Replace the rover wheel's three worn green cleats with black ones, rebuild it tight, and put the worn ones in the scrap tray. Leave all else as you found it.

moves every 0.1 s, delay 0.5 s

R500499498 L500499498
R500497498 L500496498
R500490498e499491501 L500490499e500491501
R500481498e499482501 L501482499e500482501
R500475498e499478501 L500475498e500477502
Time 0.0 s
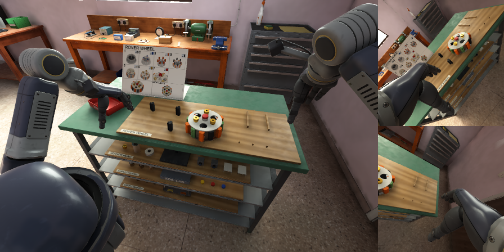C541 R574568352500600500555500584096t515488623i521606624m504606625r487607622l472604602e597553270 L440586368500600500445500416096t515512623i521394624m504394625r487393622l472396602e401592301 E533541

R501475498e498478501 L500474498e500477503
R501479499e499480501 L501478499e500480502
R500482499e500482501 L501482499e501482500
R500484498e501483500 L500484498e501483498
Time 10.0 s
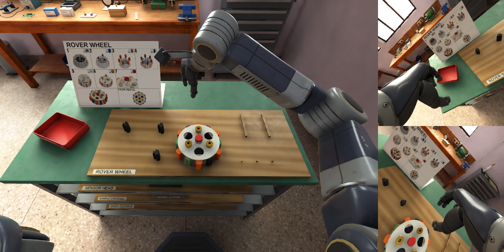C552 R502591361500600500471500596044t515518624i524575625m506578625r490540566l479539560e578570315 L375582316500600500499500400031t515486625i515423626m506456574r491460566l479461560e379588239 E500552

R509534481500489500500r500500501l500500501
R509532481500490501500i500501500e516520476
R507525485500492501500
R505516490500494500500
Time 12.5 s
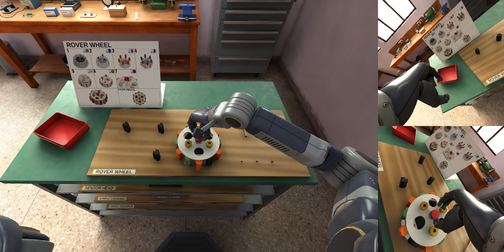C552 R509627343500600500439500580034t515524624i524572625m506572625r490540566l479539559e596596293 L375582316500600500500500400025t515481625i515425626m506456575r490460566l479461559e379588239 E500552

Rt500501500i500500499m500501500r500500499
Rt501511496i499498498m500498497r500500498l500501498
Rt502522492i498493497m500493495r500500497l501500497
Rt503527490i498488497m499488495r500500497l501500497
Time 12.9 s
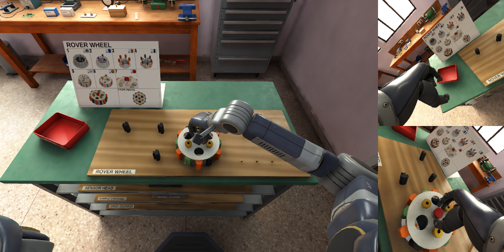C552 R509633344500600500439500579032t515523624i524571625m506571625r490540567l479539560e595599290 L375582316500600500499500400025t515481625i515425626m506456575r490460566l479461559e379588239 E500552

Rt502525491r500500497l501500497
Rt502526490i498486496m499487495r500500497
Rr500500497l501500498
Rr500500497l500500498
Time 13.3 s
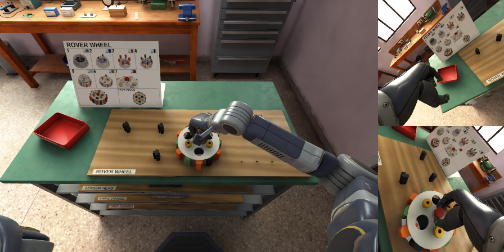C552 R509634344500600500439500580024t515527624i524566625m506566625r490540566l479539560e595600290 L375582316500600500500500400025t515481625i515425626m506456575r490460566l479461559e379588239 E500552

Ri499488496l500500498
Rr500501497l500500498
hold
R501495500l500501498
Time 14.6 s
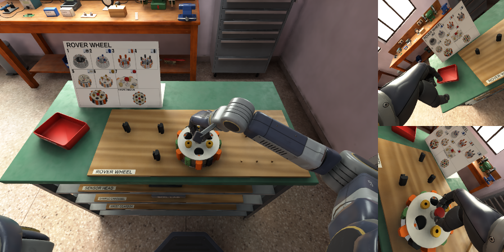C552 R509630344500600500439500580020t515530623i524564625m506565624r490541556l478540551e596597292 L375582316500600500500500400025t515481625i515425626m506456575r490460566l479461559e379588239 E500552

R506497500t501523492i498489496m500489496
R513495503t501520493i498490497m500490497
R528496509t501518494i498491497m500491497
R543499514t501517495i499492498
R553500517m500491497e524495476 L502499499
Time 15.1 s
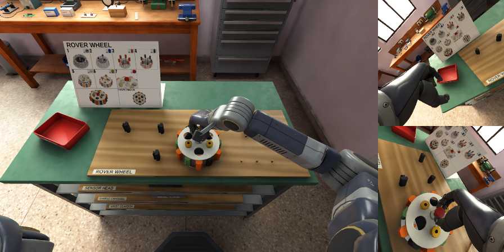C552 R509630344500600500439500580020t515530623i524564625m506565624r490543556l478541551e596597292 L375582316500600500500500400025t515481625i515425626m506456575r490460566l479461559e379588239 E500552

R556501518t501516496i499492498e522493477
R547509515t501515496m500492497e515498480
R535518511
R520530506i499493498
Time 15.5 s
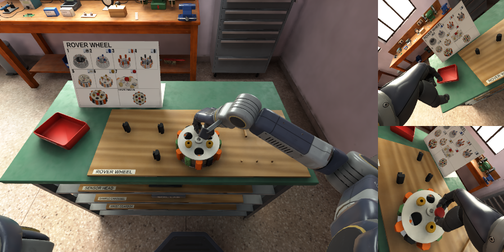C552 R515628346500600500439500580021t515530623i524565625m506566625r490543556l478541551e599596289 L375582316500600500500500400025t515481625i515425626m506456575r490460566l479461559e379588239 E500552

R509538502
R503536500
R501530499
R500521498
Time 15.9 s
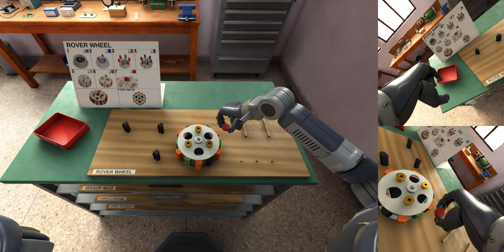C552 R537630354500600500439500580021t514529624i524565625m506566625r490543556l478541551e608595279 L375582316500600500499500400025t515481625i515425626m506456575r490460566l479461559e379588239 E500552

R500512498500500500500t501511497i499495499m500494498e499502499
R501506499t500504499i500498499m500498499
Rt500499500i500501500m500501500
R501502499t500498500i500502500m500502500
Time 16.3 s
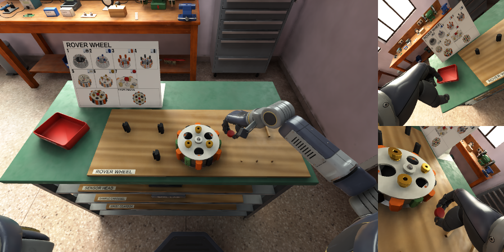C552 R543645355500600500439500579021t514529624i524565625m506566625r490543556l478541551e606601273 L375582316500600500499500400025t515481625i515425626m506456575r490460566l479461559e379588239 E500552

Rt500496500i500503500m500503500
Rt500495500i500504500m500504500
Rt500492500i500507500m500507500r500498504l500499501
Rt500491501i500508500m500507500r500499504l501498505
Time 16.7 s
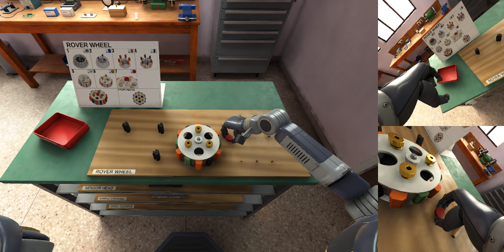C552 R543651355500600500439500579022t515528624i524565625m506566625r490543556l478541551e605603272 L375582316500600500499500400025t515481625i515425626m506456575r490460566l479461559e379588239 E500552

Rt500491501i500508500m500506500r500498507l500499504
R500500499i499506501m500504501l501499506
R501494499t501493501i500500501m500500501r500500504
R501485498t501501500i500500501m501500500r500500504l501499504
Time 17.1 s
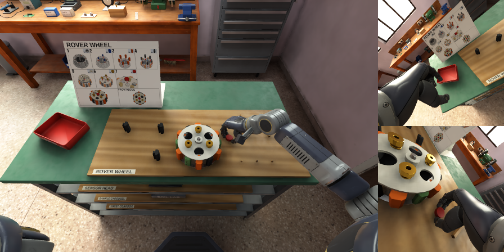C552 R543651356500600500439500579028t515526623i524568625m506570625r490543556l478541551e605603272 L375582316500600500499500400025t515481625i515425626m506456575r490460566l479461559e379588239 E500552

R501472499t501511499i500496499m500496499r500500501l500500501
R500462499t501518497i499494499m500494498r500500497l500501498
R498459499500502500500t500501500i500497500m500498500r500499501l500500501e507482511
R495462499500505500500t499494501i500500501r500500502e505483513
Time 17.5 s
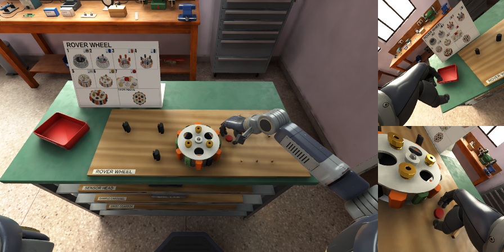C552 R543651356500600500439500579043t515518624i524577625m506577625r490541563l479539556e605603272 L375582316500600500499500400025t515481625i515425626m506456575r490460566l479461559e379588239 E500552

R488472499500514500500r500500502l500500502e498491515
R479482498500525500500i500501500r500500501e486502520
R470491499500535500500t500498500e472511528
R464497499500542500500
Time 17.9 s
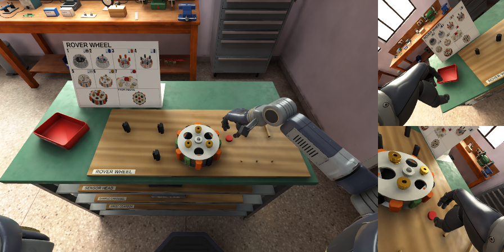C552 R543638355500600500440500580027t516530623i523572625m506572624r490541563l479539557e607599274 L375582316500600500500500400025t515481625i515425626m506456575r490460566l479461559e379588239 E500552

R461499499500545500500
R460500498500546500500
R463500498500544500500e435497539
R467500498500539499500e438494530
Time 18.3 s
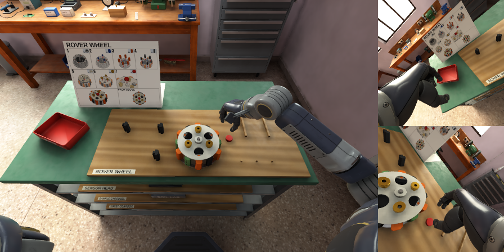C552 R536627355500600500464500593037t515521624i523573626m507573625r490540566l478539559e606596281 L375582316500600500500500400025t515481625i515425626m506456575r490460566l479461559e379588239 E500552

R476500498500528499500e452495519
R486501497500517499500e471497509
R495500498500509500500
R499499499
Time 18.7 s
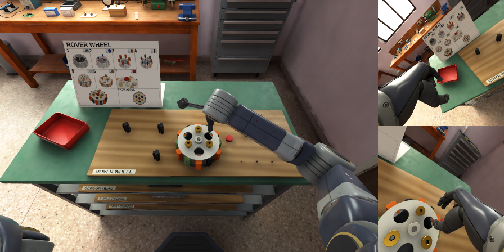C552 R519627355499600500531501595038t515520624i523573626m507573625r490540566l478539559e584600298 L375582316500600500500500400025t515481625i515425626m506456575r490460566l479461559e379588239 E500552

hold
hold
hold
R501504499t500501500i500499500
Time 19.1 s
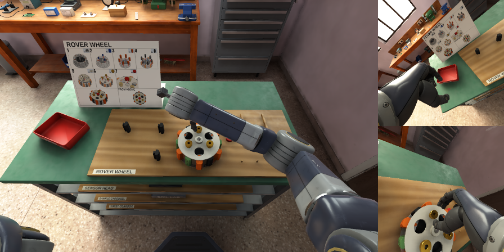C552 R510627355500600500564500577038t515520624i523573626m507573625r490540566l478539559e564598307 L376582316500600500499500400025t515481625i515425626m506456575r490460566l479461559e379588239 E500552

R501508499t501507499i500496499m500497499r500500499
R501511500t500503500i500496500m500497500r499500500
R501512500t500505500i500497500r500500499
R501511499t501512498i499494499m499495499r500500498l501500498
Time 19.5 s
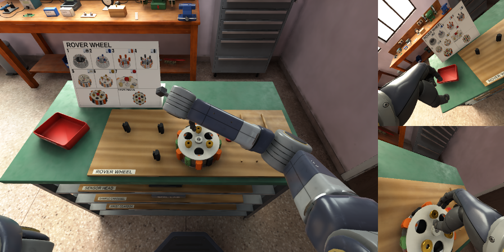C552 R509627355500600500565500576038t515520624i523573626m507573625r490540566l478539559e562598308 L375582316500600500500500400025t515481625i515425626m506456575r490460566l479461559e379588239 E500552

R501508498t500504500i500495500m500494500r500500501l501500500
R501504499t500499500m500496500r500500501l500500501
R502502500501501500500t499495501i501502501m500497501
Rm500496501
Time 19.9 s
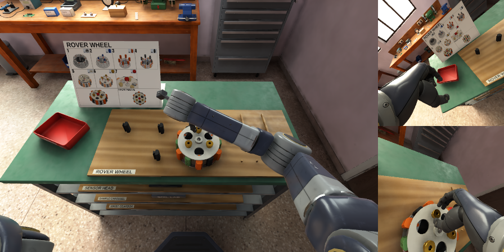C552 R509631355500600500565500576031t515524624i523570625m507571625r490540566l478539559e563599307 L375582316500600500500500400025t515481625i515425626m506456575r490460566l479461559e379588239 E500552

R501500499500500500500
Rt501508499i499494499m500498499r500500499l501500499
Rt501517496i499490498m500495497r500500497l501500497
Rt502524492i498487496m499491495
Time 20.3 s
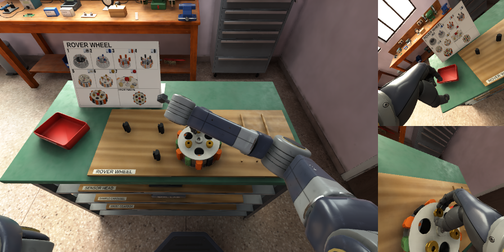C552 R509634355500600500565500576023t515527624i523565625m506566625r490540566l479539559e563601306 L375582316500600500500500400025t515481625i515425626m506456575r490460566l479461559e379588239 E500552

Rt501514496i499493498m500494497r500500497l501500497
Rt502514496i499492498m500492497r500500497l501500498
Rt502514496i499491498l500500498
R501499499500496500500t502516495r500500497l500500498
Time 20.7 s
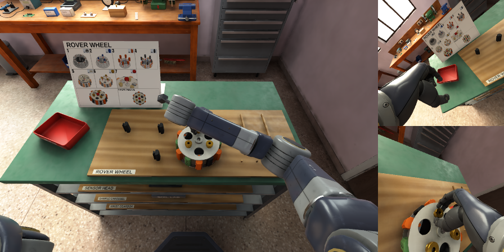C552 R509634355500600500565500576021t515527624i523564625m506563625r490540566l479539559e563601306 L375582316500600500499500400025t515481625i515425626m506456575r490460566l479461559e379588239 E500552

R501499499500475500500m499492497l500500498e524499496
R501499499500453501500t502517495i499491497r500501497l500501498
R501499499500443501500t502518495i499490497l500501498e552497483
R501499499500442500500t502520494m500491497r500501498l500501498
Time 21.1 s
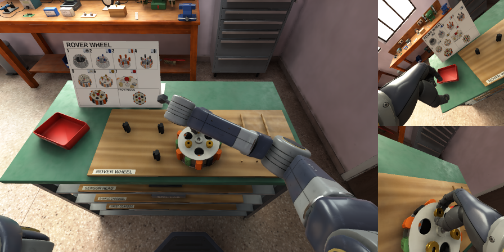C552 R509634355500600500565500576019t514529624i523563625m507563625r490540562l479539556e563601306 L375582316500600500500500400025t515481625i515425626m506456575r490460566l479461559e379588239 E500552

R500499499500446500500t502521493i498489496m500491496r500501498e541489484
R500499499500449501500l500501499
R500500498500452501500i498488496r499501499l500501499
R500499498500455501500r499501499
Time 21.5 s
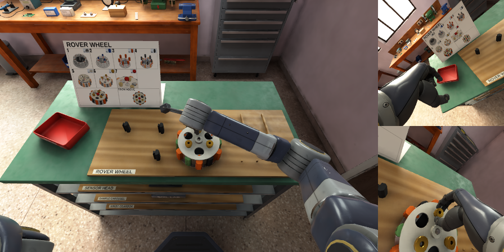C552 R510634355500600500522500597018t515529624i524563625m506562625r490540559l479540553e573601303 L375582316500600500499500400025t515481625i515425626m506456575r490460566l479461559e379588239 E500552

R500499498500457501500
R500499499500457501500
R500499498500456500500
R501499498500454500500
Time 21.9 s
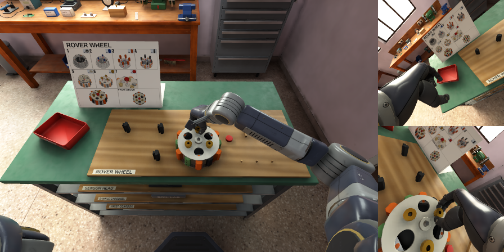C552 R509634355500600500444501583018t515530624i523563625m506562625r490541557l478541551e591596296 L375582316500600500500500400025t515481625i515425626m506456575r490460566l479461559e379588239 E500552

R501500498500450500500e470486526
R501500498500446500500
R501500498500443500500
R501500498500441500500
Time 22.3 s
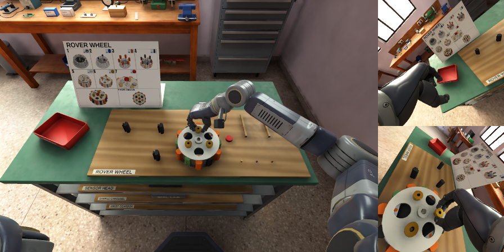C552 R509634355500600500405500532018t515530624i524563625m506562625r490542556l478542551e593591298 L375582316500600500500500400025t515481625i515425626m506456575r490460566l479461559e379588239 E500552

R501500498500441500500e434472523
R501499498500448500500t501515496i499492498m500494498r500501500
R501499499500471500500t500505499i500498500m500499500r500501500
R502499498500498499500t500499500i500501500m500501500r500499500
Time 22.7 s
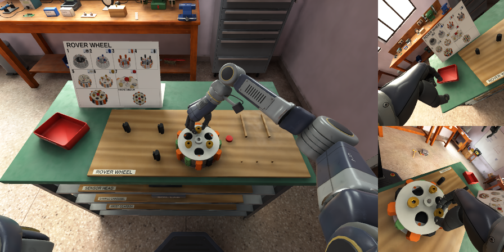C552 R509635355501600500410500456018t515530624i524563625m506562625r490542556l478542551e581586308 L375582315500600500500500400025t515481625i515425626m506456575r490460566l479461559e379588238 E500552

R503500498501527499500t499498500i500502500m500503500r500499500
R503501499501548499500t499498500i500504500m500504500e555519489
R503500499500557500500t500498500i500504500m500504500
R502499499500558500500m500503500e559524473
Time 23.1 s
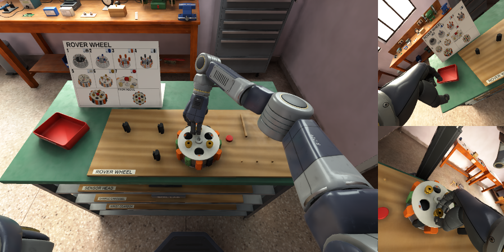C552 R509634355499600499470499405019t516529624i524563626m506562625r490543556l478542551e553574318 L375582315500600500500500400025t515481625i515425626m506456575r490460566l479461559e380588238 E500552

R501499500501557500500t500499500m500501500
R500499499501556501500i500501500m500502500r500499502l500499501e543517470
R500499499501553501500i500501500r500499506l501498505
R501499498501550501500r500499505l500499504e520519475
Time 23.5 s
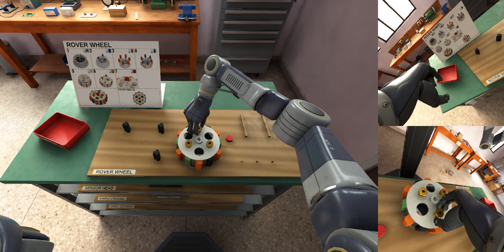C552 R509634355501600500429500429025t515526624i524566626m506565625r490542556l478542551e566579316 L376582315500600500499500400025t515481625i515425626m506456575r490460566l479461559e379588238 E500552

R500499499501548501500l500499503e505531476
R500499500501547501500r500500502l501498503
R501499500500547500500r500500502
R501499499500548500500r500500502l501499503
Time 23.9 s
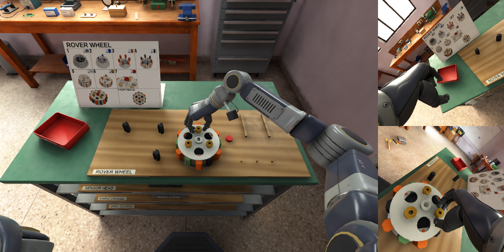C552 R509634355501600499400501507028t515525624i524568626m506568625r490541557l478541552e588588304 L375582316500600500499500400025t515481625i515425626m506456575r490460566l479461559e379588239 E500552

R500500499501549500500r500500502
R501500499501552499500r500500502
R501500499500556499500t500503500i500497500m500498500r500500502l500501501
R501500500500558499500t500505500i500494500m500496500e450500522
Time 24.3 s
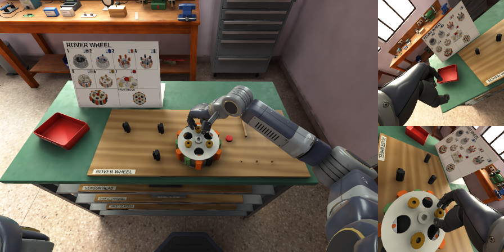C552 R509634355500600499430500571029t515525624i524569626m506569625r490540562l479539557e592598295 L375582316500600500499500400025t515481625i515425626m506456575r490460566l479461559e379588239 E500552

R501500499500556499500
R501499499500540499500t500502500i500495500m500496500
R501499498500517499500t501500500m500496501
R502499499500486499500t501506498i499497499m500498499
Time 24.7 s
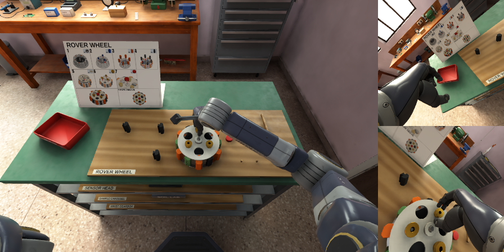C552 R509634355499600500500500600029t515525624i524569626m506569625r490540565l479538559e582604296 L375582316500600500500500400025t515481625i515425626m506456575r490460566l479461559e379588239 E500552

R502500499499458499500t502514496i499494497m500495497r500500497l500500498e538500490
R501500498499444500500t502521493i498491496m500493496l501500497
R502499498500441500500t501522493i499490497m500492497r500500497e550497481
R502499499501443500500t500522493i498489497r500500497l501501497
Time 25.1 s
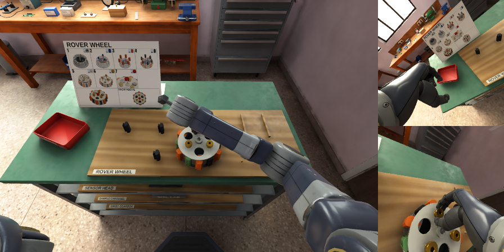C552 R509634355499600501563500578021t514528625i524563626m506565625r490540566l479539559e563604303 L375582316500600500500500400025t515481625i515425626m506456575r490460566l479461559e380588239 E500552

R501499499500446500500t500521493r500500497
R501499499500450501500m499491496l500500498e527483496
R502499500500453501500r500501497l500500498
R502499500500454501500
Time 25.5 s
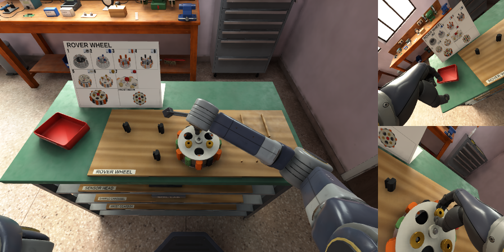C552 R509634355500600499505501600018t516530624i524562625m506564624r490540563l479539557e575605299 L375582316500600500499500400025t515481625i515425626m506456575r490460566l479461559e379588239 E500552

R502499500500454501500r500501497l500501498
R501499500500453501500
R501499501500451501500
R501499501500447501500t500520493m500491497r500501499l500501499
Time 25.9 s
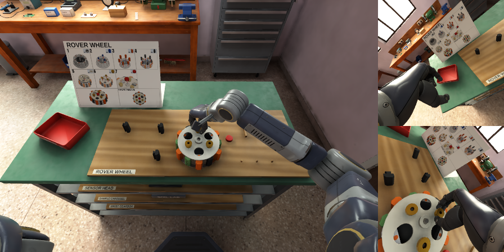C552 R509634355501600499433501574017t515530624i524562625m506564625r490540560l479540554e590600294 L375582316500600500499500400025t515481625i515425626m506456575r490460566l479461559e379588239 E500552

R501499500500444500500
R500499500500442500500e449471533
R500499500500441501500r499501499
R500499500500440501500
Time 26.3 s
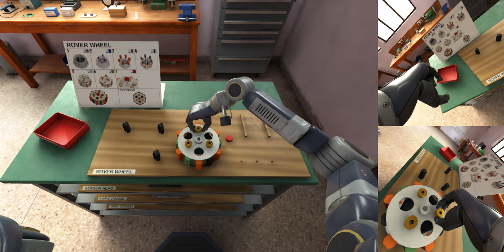C552 R509634355501600499401501513017t515530624i523562625m506564624r490541557l479541552e590594299 L375582316500600500500500400025t515481625i515425626m506456575r490460566l479461559e379588239 E500552

R499499499500451500500t500512497i499493498m500494498r500501500
R499498499500476500500t500502500i500499500m500499500r501500500
R499499499500504500500t500499500i500501500m500501500
R500500499500532500500t499498500i500503500m500503500r500499500e534510495
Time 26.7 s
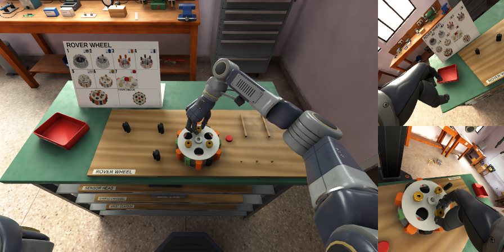C552 R510634355501600500425501434017t515531624i524562625m506564625r490542557l478541551e573585312 L375582316500600500500500400025t515481625i515425626m506456575r490460566l479461559e379588239 E500552

R500500498500550500500t499497500i499503500m500504500
R501499498500557500500t500497500i499503500
R501498499500558501500e555527472
R500498499500557501500i500503500r500499502l500499502
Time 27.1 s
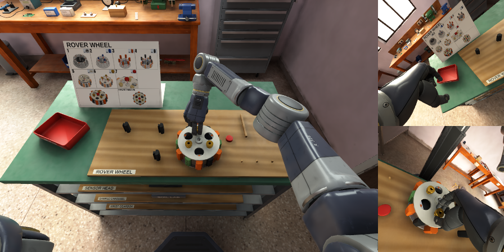C552 R510634355500600500469500405020t516529624i524563626m506564625r490543556l478542551e553576318 L375583315500600500500500400025t515481625i515425626m506456575r490460566l479461559e380588238 E500552

R500499498500555501500r500499504l501498503
R500499498500551501500l501498505
R500499498500548501500t500499500r500499506l500500504e515521476
R501499499501547500500l500500502
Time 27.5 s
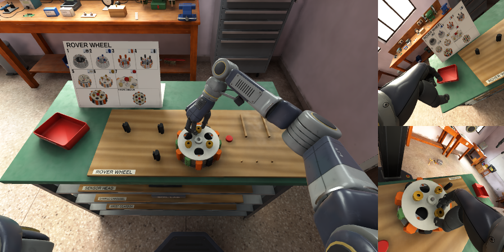C552 R509634355501600500413501451027t515526624i523567626m507569625r490542556l478542551e573584312 L375582315500600500499500400025t515481625i515425626m506456575r490460566l479461559e379588238 E500552

R501499499500546500500r500500504l500500502
R500500499500547500500
R500500499500549500500r500500502l500500502
R501500499500550500500
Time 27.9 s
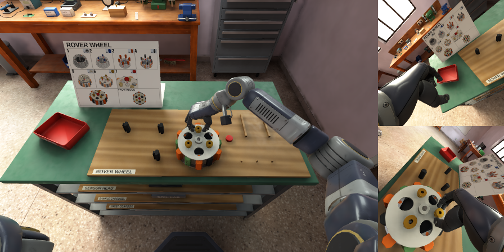C552 R509634355500600499404501530029t515525624i523569626m507569625r490541560l479539555e590594299 L375582316500600500499500400025t515481625i515425626m506456575r490460566l479461559e379588239 E500552

R501500500500553499500l500500501
R501500500500557499500t500503500i500495500m500496500e454504519
R501501499500559499500t500505500i500494500m500495500
R501501498500556499500i500494500m500495500e448495519
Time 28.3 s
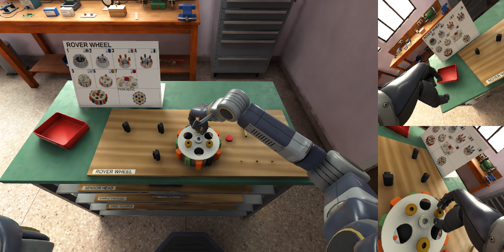C552 R509634355500600500447500585029t515525624i523569626m507569625r491540565l479539558e590601294 L375582316500600500499500400025t515481625i515425626m506456575r490460566l479461559e379588239 E500552

R501500498499536498500t499500500
R501499498499513498500t501506498i500496498m500496498r499500499
Rt502515495i499492497m499492496r500500497l501500498
R502500497500500500500t503522493i499490496m499489495r500500497
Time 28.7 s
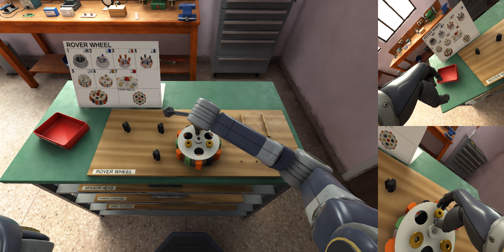C552 R509634355498600500527500596026t515526624i523567626m507567625r491540566l478539559e575606298 L375582316500600500500500400025t515481625i515425626m506456575r490460566l479461559e379588239 E500552

R501499498i498490497r500500497l501501497
Ri498489497r500500497
R501499499500498500500r500500497l500500498
R502499499500478500500r500500497l500500498
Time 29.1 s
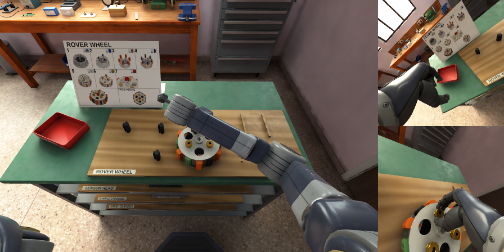C552 R510634355500600500565500576020t515528624i524563625m507565625r490540566l478539559e561604303 L376582316500600500499500400025t515481625i515425626m506456575r490460566l479461559e379588238 E500552

R502499499499454500500i498489496r500500497l500500498e542503487
R502499498499444500500
R502499498500442500500t501520493r500501498l500501498e548498481
R501499498500444501500
